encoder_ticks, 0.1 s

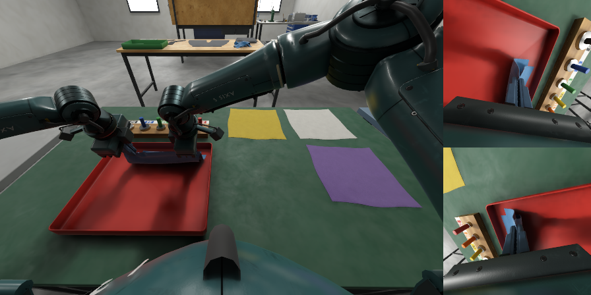R joints 116 -7 -118 85 -80 63 -2, 469 92 80, 32 0 -95, -95 0 -32, 2. L joints 103 66 -105 116 -102 73 142, 469 291 81, 33 0 -94, 94 0 33, 2. Torso joints 318. Base. Head 0 43. Camera 112 0 431, 73 0 -68, 0 -100 0
3363,1969,709,3016,1140,2761,2021,2,3221,2801,859,3373,890,2881,3668,2,318,0,0,2048,2049,2537

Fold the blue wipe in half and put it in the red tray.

3374,1963,693,3065,1103,2737,2087,0,3207,2834,851,3424,841,2861,3698,0,318,0,0,2048,2049,2537
